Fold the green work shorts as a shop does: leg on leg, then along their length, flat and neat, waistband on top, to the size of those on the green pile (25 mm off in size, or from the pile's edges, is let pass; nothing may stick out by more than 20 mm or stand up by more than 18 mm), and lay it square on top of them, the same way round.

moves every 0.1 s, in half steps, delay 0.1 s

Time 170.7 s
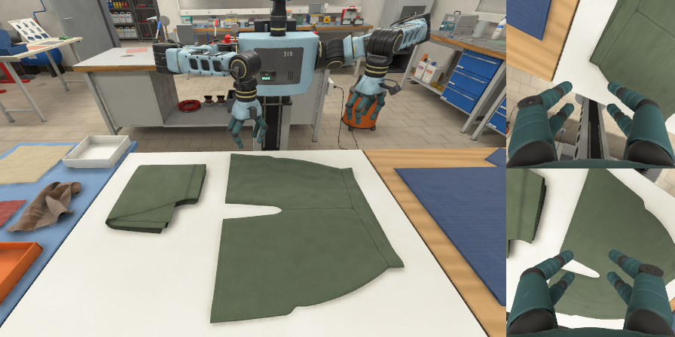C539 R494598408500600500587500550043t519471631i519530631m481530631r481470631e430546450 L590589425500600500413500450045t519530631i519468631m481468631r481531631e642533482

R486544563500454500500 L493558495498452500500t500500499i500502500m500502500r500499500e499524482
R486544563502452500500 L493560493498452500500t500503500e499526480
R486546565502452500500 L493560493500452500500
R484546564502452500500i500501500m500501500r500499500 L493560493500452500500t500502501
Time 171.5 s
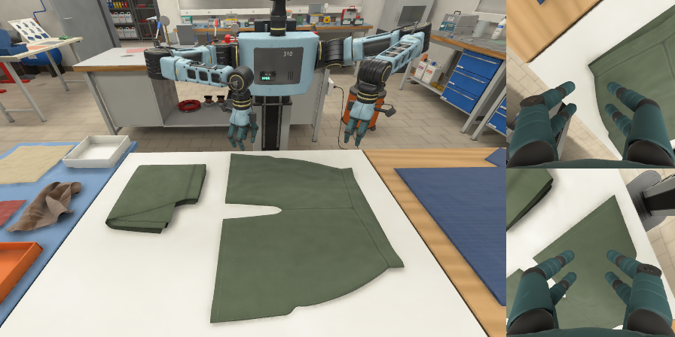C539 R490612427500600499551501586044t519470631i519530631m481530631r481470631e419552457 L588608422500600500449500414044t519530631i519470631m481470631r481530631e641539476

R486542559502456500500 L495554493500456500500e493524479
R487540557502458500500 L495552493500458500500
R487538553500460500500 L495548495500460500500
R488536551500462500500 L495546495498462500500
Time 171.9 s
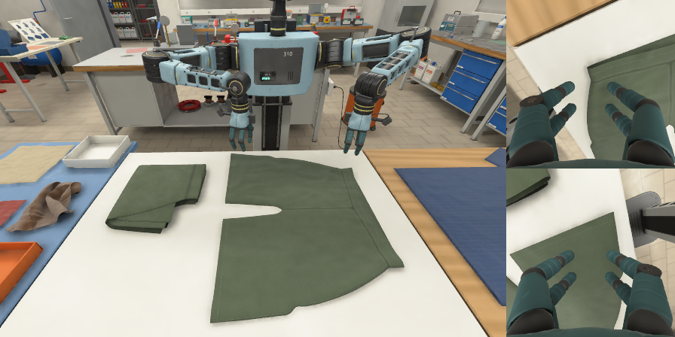C539 R488618435500600500530500595044t519470631i519530631m481530631r481470631e416555460 L588616421500600500470500405044t519530631i519470631m481470631r481530631e640542473

R488532547500464500500 L495542495498464500500
R489530543500468500500 L495540495500468500500
R490528539502470500500 L495536495500470500500
R492526537502474500500 L496532497500474500500
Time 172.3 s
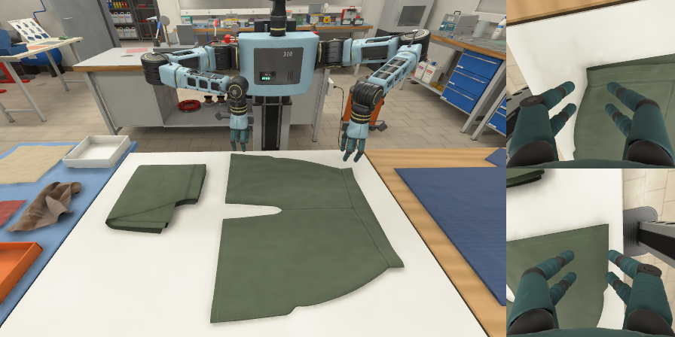C539 R486624442500600500512500599044t519470631i519530631m481530631r481470631e413557463 L587623420500600500488500401044t519530631i519470631m481470631r481530631e639544471

R493522531500476500500 L496528497498476500500e499518492
R493518529500480498500 L496524497498480500500e499522492
R495512519
R498506512
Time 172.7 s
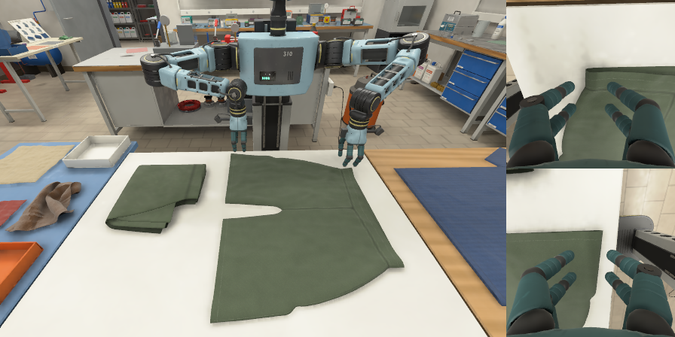C539 R485627446500600500500500600044t519470631i519530631m481530631r481470631e412558465 L586627419500600500500500400044t519530631i519470631m481470631r481530631e639547469

L500502502
hold
hold
hold
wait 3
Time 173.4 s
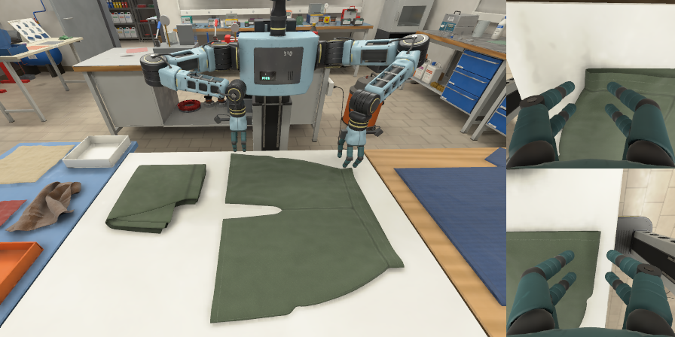C539 R485627447501600500499500600044t519470631i519530631m481530631r481470631e412558465 L586627419500600500501500400044t519530631i519470631m481470631r481530631e639547469

L499498504
hold
hold
L500498502
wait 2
R497502504 L500502502
R497504504 L500504502
R497510504 L500510502
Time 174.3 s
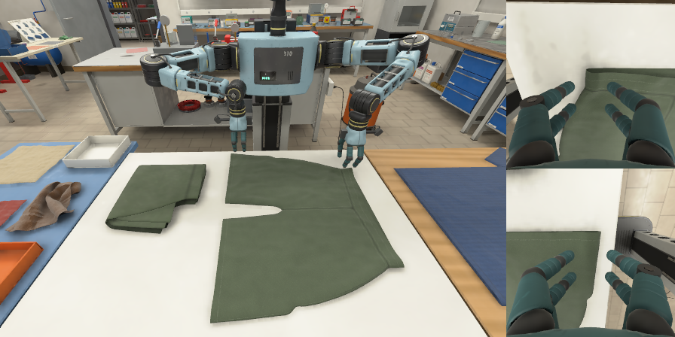C539 R485627447501600500499500600044t519470631i519530631m481530631r481470631e412558465 L586627419500600500501500400044t519530631i519470631m481470631r481530631e639547469

R500516502 L500516502
R500524502 L500524500
R500528502 L502528500
R498532502 L502532500
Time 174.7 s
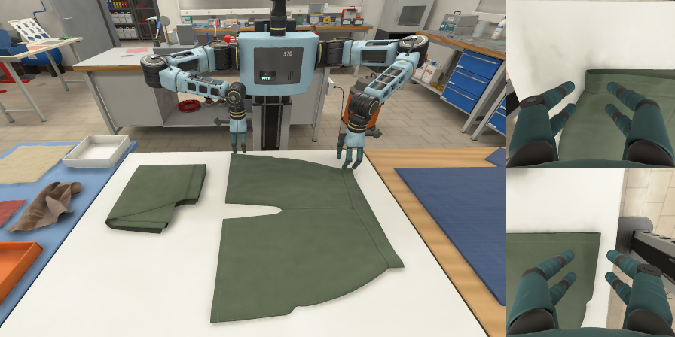C539 R485631447501600500499500600044t519470631i519530631m481530631r481470631e412560465 L586631419500600500501500400044t519530631i519470631m481470631r481530631e638548469

R498534502 L502534502
R498534502 L500534502
R498534502 L500532500
R500530500 L500530500
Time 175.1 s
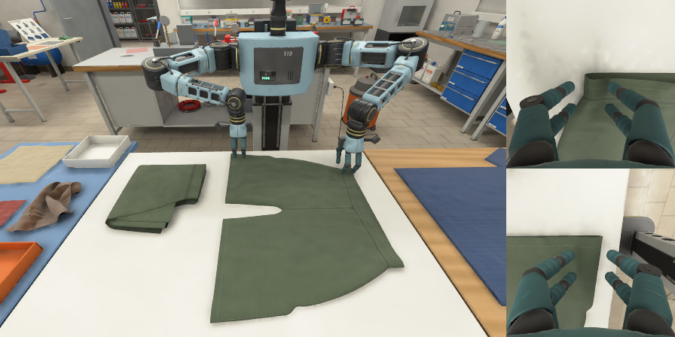C539 R484636447501600500499500600044t519470631i519530631m481530631r481470631e412562465 L587636419500600500500500400044t519530631i519470631m481470631r481530631e638550467

R500526502 L502526500
R500520502 L502518502
R500514502 L500512502
Re505496495 L500506502
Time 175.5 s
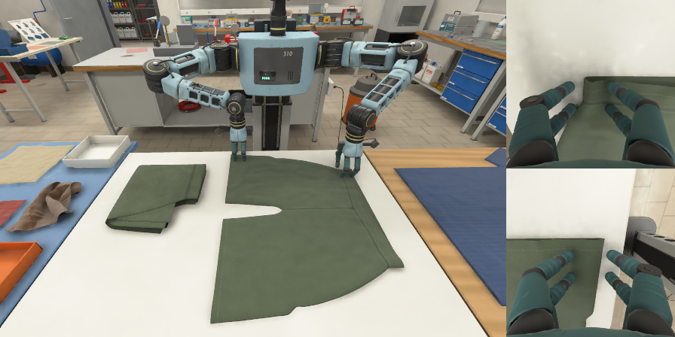C539 R484640447501600500499500600044t519470631i519530631m481530631r481470631e413564464 L587639419500600500500500400044t519530631i519470631m481470631r481530631e637552466

hold
hold
hold
hold
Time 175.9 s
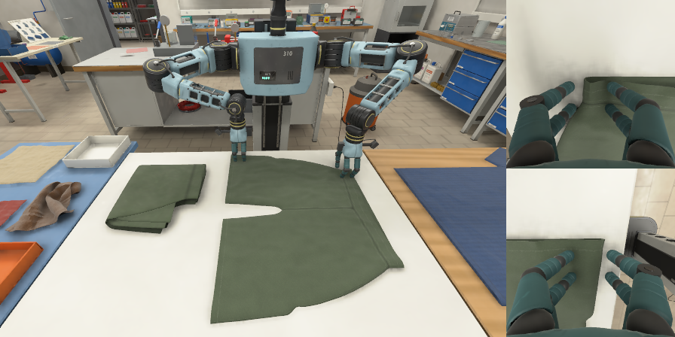C539 R484640447501600500499500600044t519470631i519530631m481530631r481470631e413563464 L587640419500600499501499400044t519530631i519470631m481470631r481530631e637552466

R500502502498500502500 L500502502498500500500
R500502502494500501500 L500504502496500501500
R500504502492500501500 L500504502494500501500
R500504502492500499500 L499504504492500501500
hold
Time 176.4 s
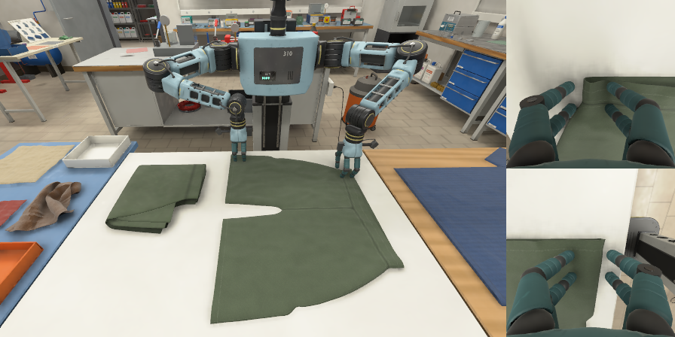C539 R484640447500600497499503600044t519470631i519530631m481530631r481470631e413563464 L587640419500600497501497400043t519530631i519470631m481470631r481530631e638552467

R498504502496500499500 L500504502
hold
Li500499500m500499500
hold
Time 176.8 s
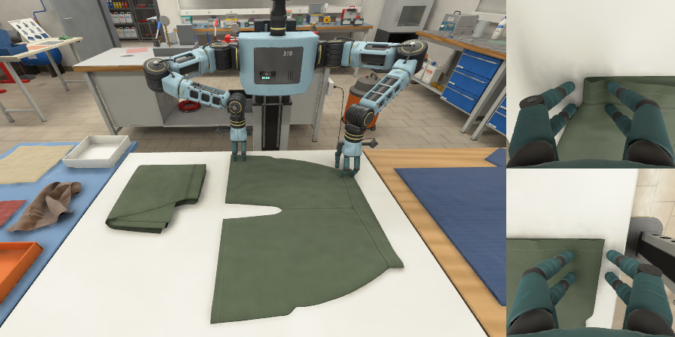C539 R484640447500600495499505600043t519470631i519530631m481530631r481470631e413563465 L587640419500600495501495400044t519530631i519470631m481470631r481530631e638552468

Rm500501500 Li500499500m500499500
Rt500505500i500496500m500495500r500505500 Lt500495500i500504500m500504500r500495500
R498504498 L500504500
R499504496t500505500i500495500r500505500 L501504496t500495500r500495500
R499504492t500505500m500495500r500505500 L501504494t500495500i500504500m500504500r500495500
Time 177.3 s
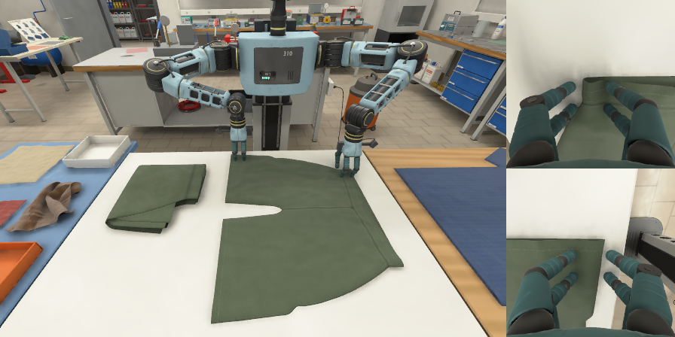C539 R484640447500600495499505600038t519474631i519528631m481527631r481474631e413563465 L587640419500600495501495400038t519527631i519473631m481473631r481526631e638552468

R499504492t500505500i500495500m500495500r500506500 L501504494t500495500i500504500m500504500r500495500
R499504492t500506500m500495500 L501504494t500494500i500504500m500504500r500495500
R499504492t500506500i500501500m500495500r500506500 L501504494t500494500i500504500m500504500r500495500
R499504492t500506500m500495500r500506500 L501504494t500494500i500504500m500504500r500495500
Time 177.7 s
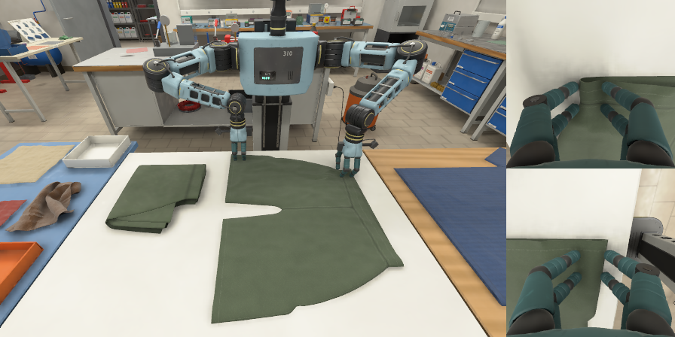C539 R484640446500600495499505600030t519480631i519527631m481521631r481479631e413563464 L587640418500600495501495400029t518521631i519476631m481476631r481521631e638552467

Rt500506500m500495500r500506500 L501504496t500494500i500504501m500504501r500495500
R501504494t500506499m500495500r500506499 L501504496t500494500i500499501m500499501r500495500
R501504494t500506499i500500501m500495500r500506499 Lt500494500i500498500m500498500r500495500
R501504494t500506500m500495500r500505500 L501506496t500494500r500495500
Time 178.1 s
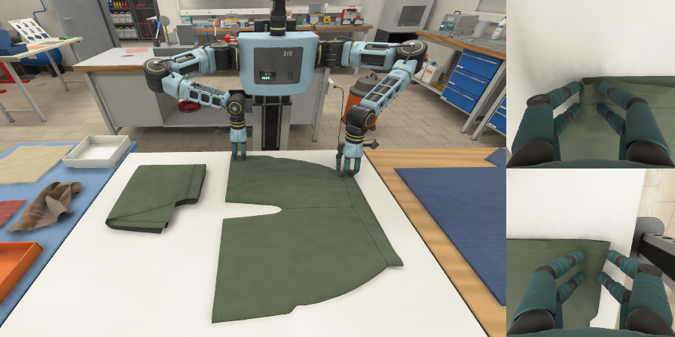C539 R484640445500600495499505600027t519486631i519530631m481517631r481485631e413563464 L587640417500600494500494400022t518516632i519478631m481477631r481516631e637552467

R499504494m500495500r500505500 L501506496t500494500r500495500
Rt500505500i500499500m500494500r500505500 Lt500499499r500495500
Rt500506500i500499500m500494500r500506500 Lr500495500
Rt500506500i500499500m500494500r500506500 Lr500494500
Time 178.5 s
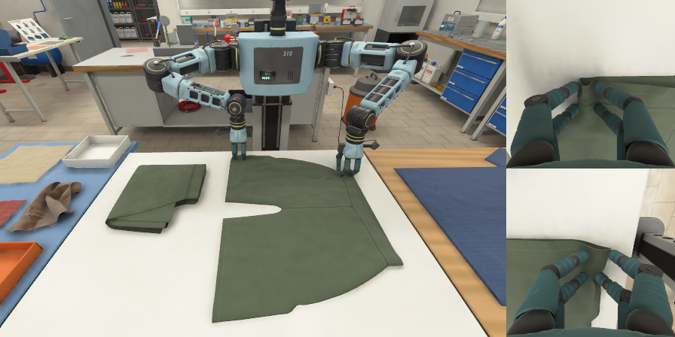C539 R484640444500600495499505600024t518492631i519532631m481512632r481489632e413563464 L587640416500600494501494400020t518513631i519476631m481476631r481512631e637552466

Rt500506500m500493500r500506500
R500506500500500500500t500506499m500493499r500507499 Lr500494499
Rm500492499r500507499 Lt500495498i500510497m500510497r500490495
Rt500507497i500490498m500488495r500511495 Lt500483492i500529488m500529488r500473483
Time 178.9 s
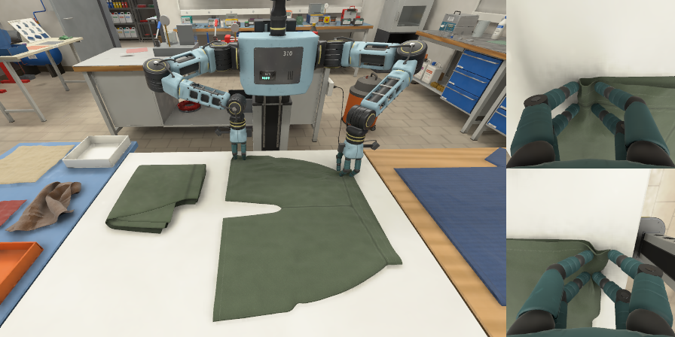C539 R484640444501600495499505600017t518498631i519531631m481510633r481492632e413563464 L587640416500600494501494400018t518512630i519478631m481477631r481507631e637552466

Rt500518489i500469490m500469481r500529482 Lt500473483i500543474m500543474r500462468
Rt500526480i500455477m500457464r500542464 Lt500475483i500538473m500541472r500463467
Rt500524480i500459474m500454458r500546458 Li500536474r500466469
Ri500461475
